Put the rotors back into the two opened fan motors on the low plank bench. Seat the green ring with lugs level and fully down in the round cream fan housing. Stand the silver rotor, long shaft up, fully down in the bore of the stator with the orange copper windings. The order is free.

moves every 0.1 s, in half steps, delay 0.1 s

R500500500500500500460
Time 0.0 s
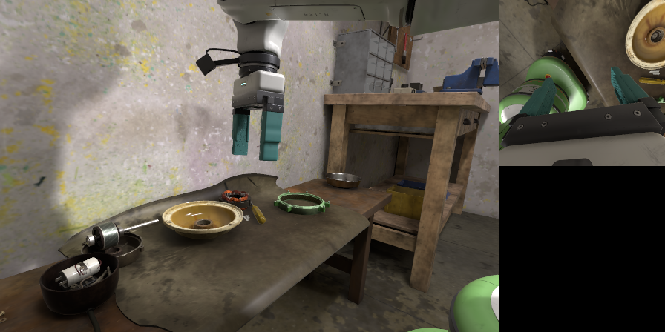C511 R502521363497599490455507589094e569465317

R508506515503506503460
R522514539505518507460
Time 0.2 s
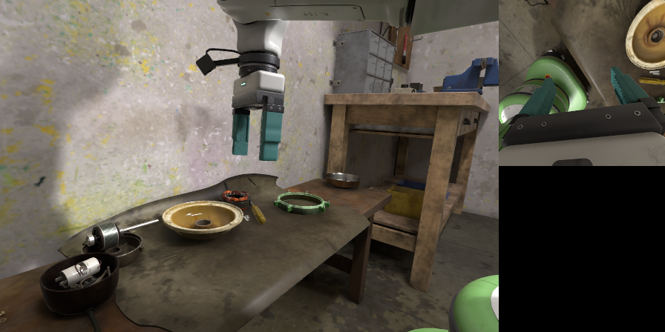C511 R502521364496600491455507589094e569465317

R539526565505532512500
R553536588508542518460
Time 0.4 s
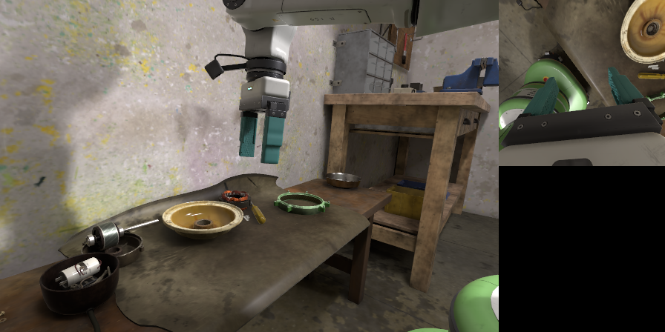C511 R505523369492599493463504593081e570464316

R561540603512550519460e505486488
R565542607512552519460
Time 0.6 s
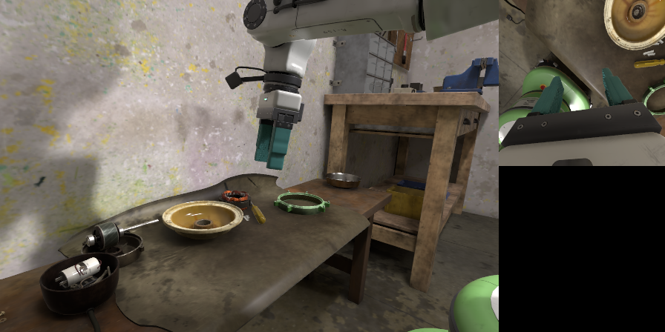C511 R511527379485599498479499598063e571462315

R567542611511552521468
R567542611511552521500
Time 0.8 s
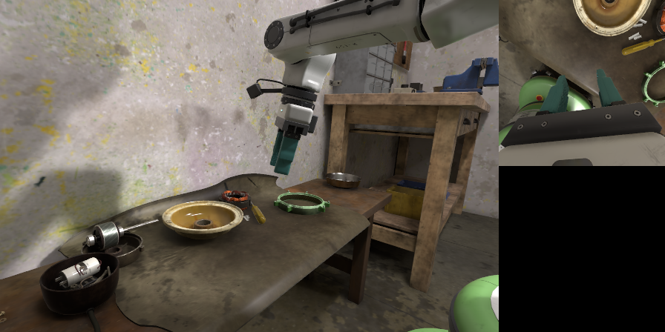C511 R518532391478597505498494600045e571461314

R567542611512554519500e471526517
R568542610512554519500
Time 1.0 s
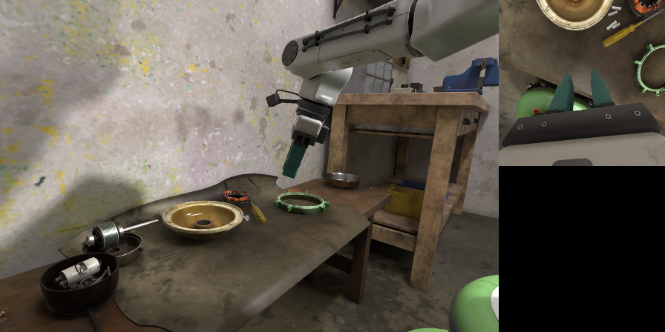C511 R525536403472595514518491598027e568463315

R569540611512552519500
R569540611512552519500
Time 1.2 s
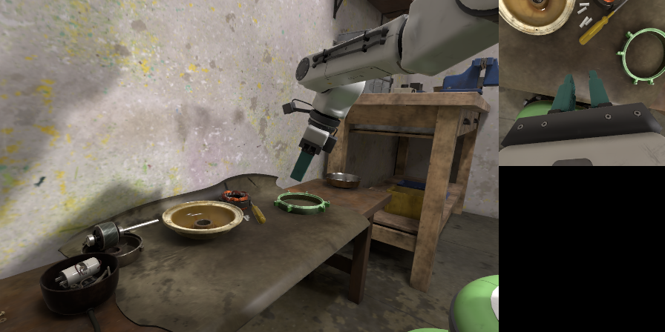C511 R532541414469592524538489592026e564467318

R569542611511552521500
R569542611511552521500e466548561
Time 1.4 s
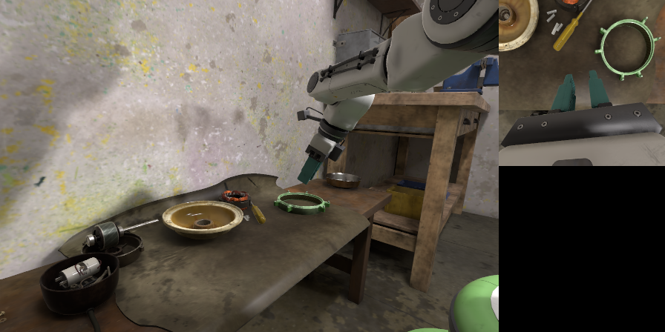C511 R540545426468588534556489582026e560472323

R571540610512552519500e469546567
R569540608512552519500e470544572
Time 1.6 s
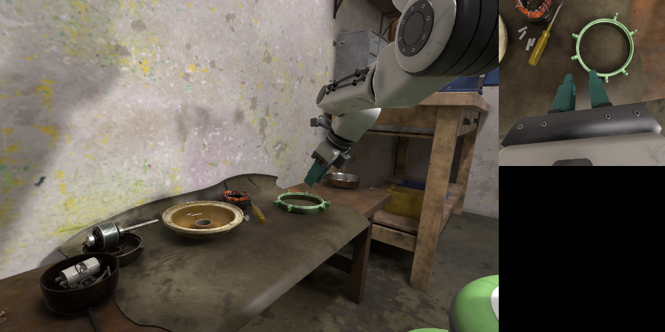C511 R547550438468584543571491569026e556477330

R565538599511548518500
R555532585508542515500
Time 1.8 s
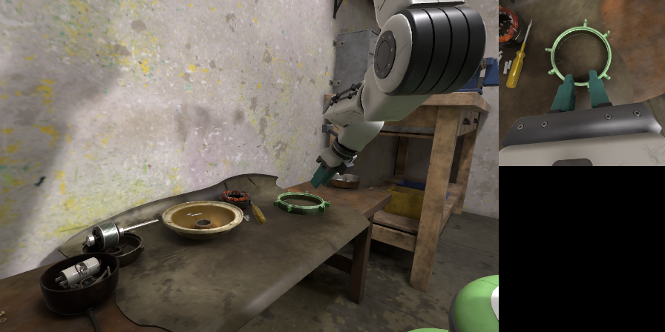C511 R555554450471580553584494554026e553482337

R543526566506532511500
R529518548506524508500
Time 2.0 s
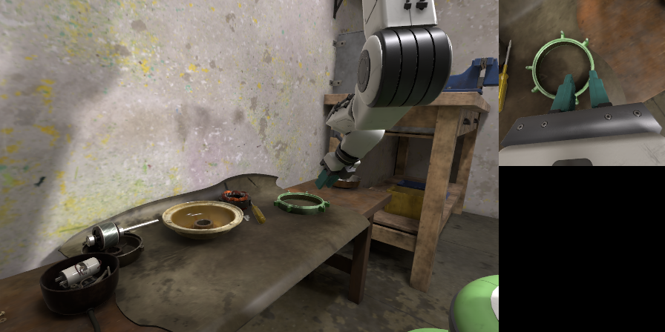C511 R560557459475577559591498542026e551486345

R518510527503514506500
R506504511
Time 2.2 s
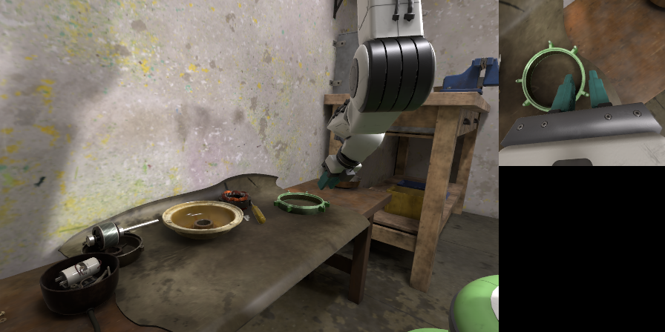C511 R563559463477575562594500534026e550488350

hold
hold
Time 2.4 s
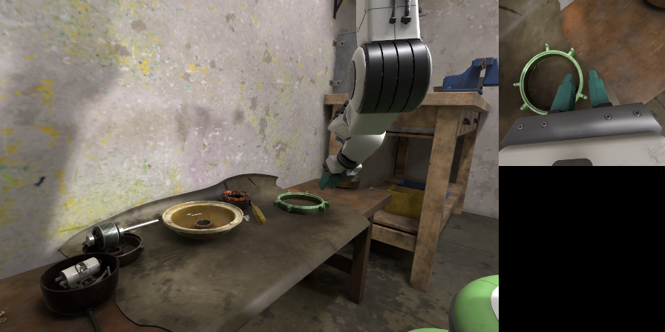C511 R564559464478575562594500534026e549488351

hold
hold
R491516513
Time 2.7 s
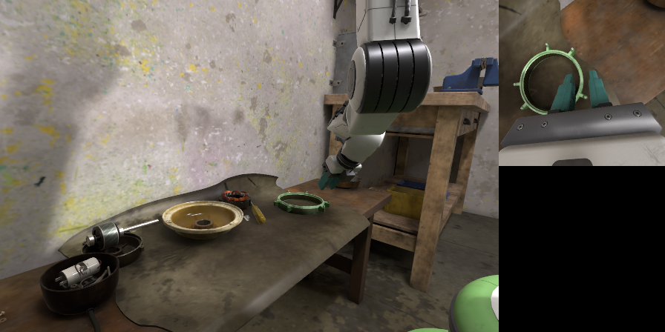C511 R564559464478575562594500534026e549488351

R483532528500502500500
R485540529
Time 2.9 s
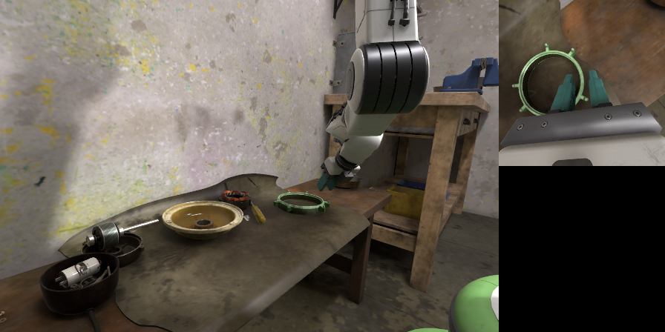C511 R562562466478575562594500534026e549488352

R491540519
R493538510
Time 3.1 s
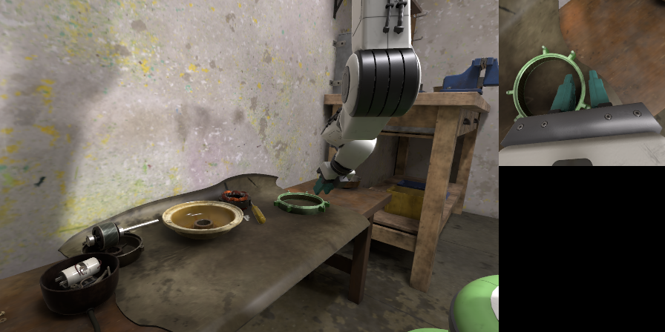C511 R561566468478575562594500533026e549490356

R496534507
R499520504
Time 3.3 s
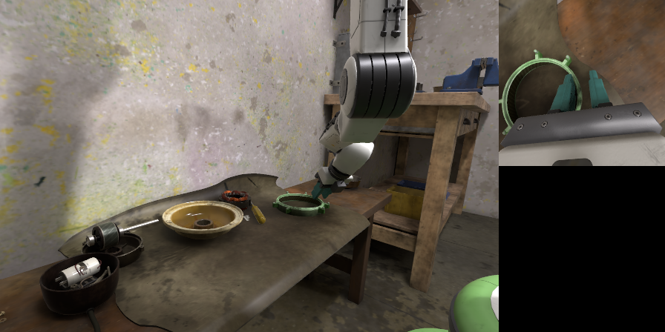C511 R560570469478575562594500533027e549490359

hold
R507500504501502499472
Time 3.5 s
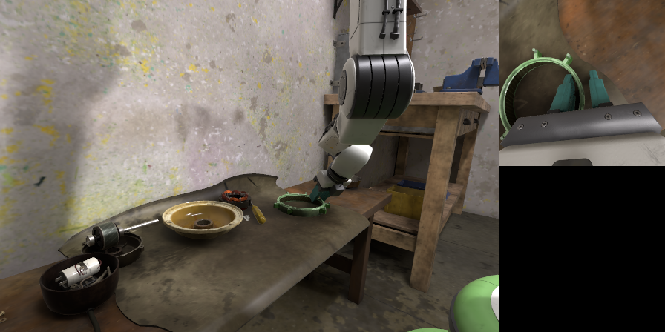C511 R559572469477575562594501534028e549490360

hold
hold
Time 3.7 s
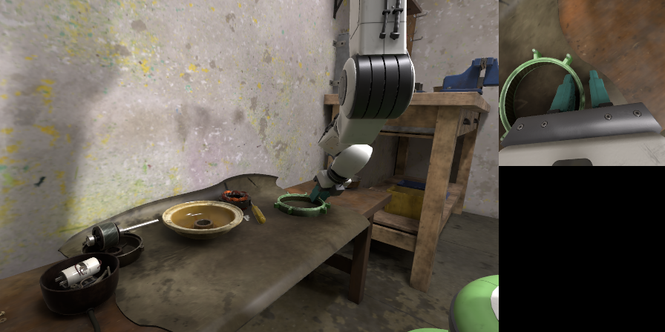C511 R559572469477575562594501534028e549491360

hold
hold
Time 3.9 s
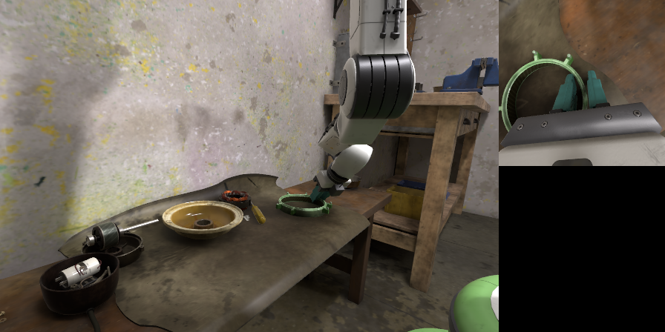C511 R559572469477575562594501534018e549490360

hold
hold
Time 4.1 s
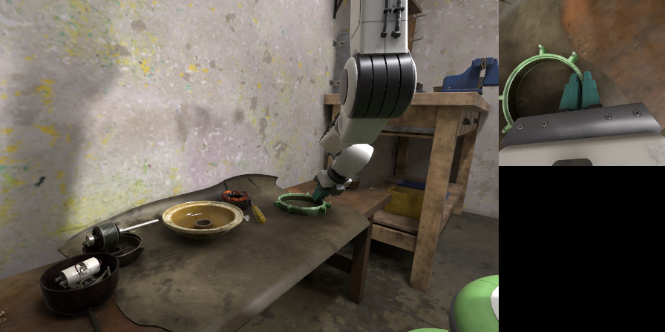C511 R559572469476575562594501535008e549490359

hold
hold
